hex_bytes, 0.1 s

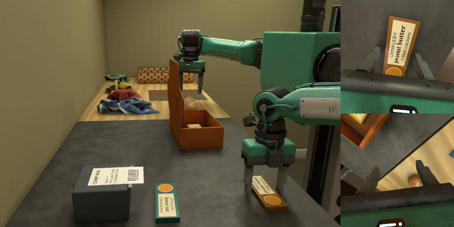R 84 242 1181, 0 100 0, -89 1 47, 76. L 227 366 613, -1 100 0, 99 1 10, 69. Base. Camera 382, 0 28 96, 100 0 0

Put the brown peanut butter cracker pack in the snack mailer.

8008008008008008004EE800800800800800800673800800800
